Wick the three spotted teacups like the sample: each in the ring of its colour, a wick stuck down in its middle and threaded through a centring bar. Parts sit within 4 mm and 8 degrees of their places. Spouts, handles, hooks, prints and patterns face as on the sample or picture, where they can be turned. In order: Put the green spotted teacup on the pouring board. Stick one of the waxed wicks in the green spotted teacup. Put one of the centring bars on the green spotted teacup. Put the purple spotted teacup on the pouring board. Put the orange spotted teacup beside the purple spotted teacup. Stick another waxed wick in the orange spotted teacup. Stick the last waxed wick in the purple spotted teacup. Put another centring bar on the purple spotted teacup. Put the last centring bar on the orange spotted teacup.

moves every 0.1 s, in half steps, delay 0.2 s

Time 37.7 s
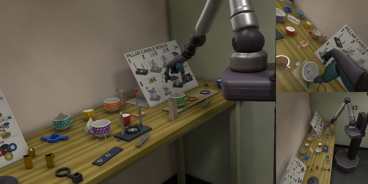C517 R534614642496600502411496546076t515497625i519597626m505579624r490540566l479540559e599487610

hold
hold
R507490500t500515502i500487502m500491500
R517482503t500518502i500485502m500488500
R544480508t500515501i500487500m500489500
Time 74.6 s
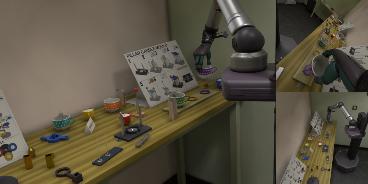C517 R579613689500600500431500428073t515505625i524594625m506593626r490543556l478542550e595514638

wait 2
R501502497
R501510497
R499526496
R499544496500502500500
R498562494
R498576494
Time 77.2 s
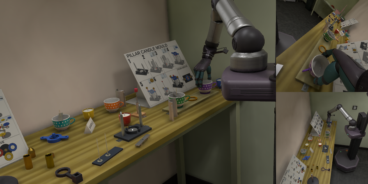C517 R579635688500600499430500429087t515498625i524601625m506599626r490543556l478542551e596526645

R502496499r500501504l501499504
R502484499l501499504
R502468499r500501503
R501440497r500500502
R499414496l500500501
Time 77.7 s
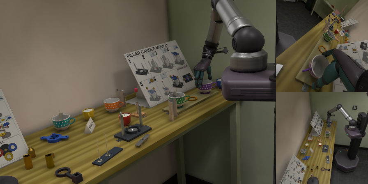C517 R579634688500600499430499429096t515488623i524605624m506606626r490541563l479539558e596526644

R498384497r500499501
R494362495500504500500
R488350493500518500500r500499501
R480344492500532500500e497410435
R471346489500544500500
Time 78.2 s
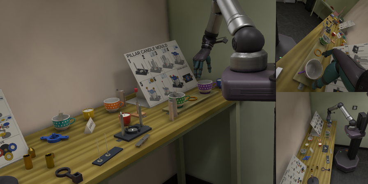C517 R578618688500600500430500429096t515488623i524605624m506606626r490541565l479539560e596516639

R457348486500550500500
R439358481500552500500
R421370476500554500500
R398394470500554500500
R380418466500554500500
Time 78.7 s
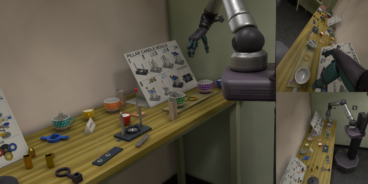C517 R572589687500600500413500450096t515488623i524605624m506606626r490540566l479539560e595498625

R362448461500552500500
R354470459501552502500
R350486457501554502500
R350494457501554502500
R349496455501554502500
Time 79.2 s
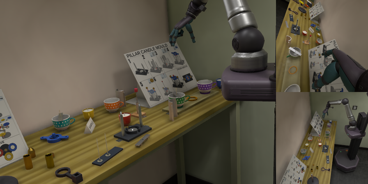C517 R549574681501600500401501484096t515488623i524605624m506606626r490540566l479539560e589487610

R349498455501554502500
R347498456501554502500
R348498458501552502500
R348498458501552502500
R348496458501552502500
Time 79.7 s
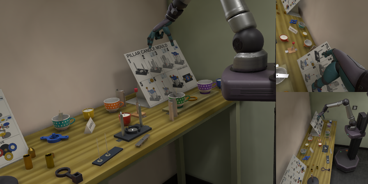C517 R519573673501600500402501520096t515488623i524605624m506606626r490540566l479539560e580483599

R347498456501554502500e399522443
R347498456501554502500
R348504458500554500500
R350514457501554502500
R358538458503554501500
